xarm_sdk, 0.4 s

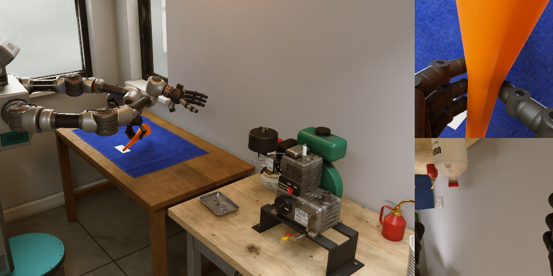R 819 -510 361, 64 -69 -34, 73 68 0, 126, tips 0 -73 145, 23 72 147, 0 72 147, -23 72 147. L 689 -52 63, 13 8 -99, 63 -78 2, 25, tips 0 22 144, 23 -23 146, 0 -21 146, -23 -21 146. Base. Camera -222 -2230 1060, 49 78 -40, 85 -53 0
right.set_servo_cartesian([819.4, -510.1, 360.9, 179.5, 70.1, 132.3])
right.set_gripper_position(850)
right.move_thumb(0.0, -73.3, 145.4)
right.move_index(23.0, 72.3, 146.9)
right.move_middle(0.0, 72.3, 146.9)
right.move_ring(-23.0, 72.3, 146.9)
left.set_servo_cartesian([689.0, -52.2, 63.1, 179.1, -8.7, 38.9])
left.set_gripper_position(166)
left.move_thumb(0.0, 21.5, 143.9)
left.move_index(23.0, -22.8, 146.5)
left.move_middle(0.0, -20.8, 146.2)
left.move_ring(-23.0, -21.1, 146.1)
base.move(0.0, 0.0, 0.0)

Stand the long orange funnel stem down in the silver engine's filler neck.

right.set_servo_cartesian([792.7, -445.2, 328.9, 179.5, 70.0, 132.2])
right.set_gripper_position(800)
right.move_thumb(0.0, -70.6, 146.1)
right.move_index(23.0, 70.2, 147.2)
right.move_middle(0.0, 70.2, 147.2)
right.move_ring(-23.0, 70.2, 147.2)
left.set_servo_cartesian([688.4, -50.6, 134.2, 179.2, -8.7, 38.9])
left.set_gripper_position(68)
left.move_thumb(0.0, -2.2, 133.9)
left.move_index(23.0, -8.3, 142.3)
left.move_middle(0.0, -7.4, 142.1)
left.move_ring(-23.0, -8.0, 142.2)
base.move(0.0, 0.2, 0.0)
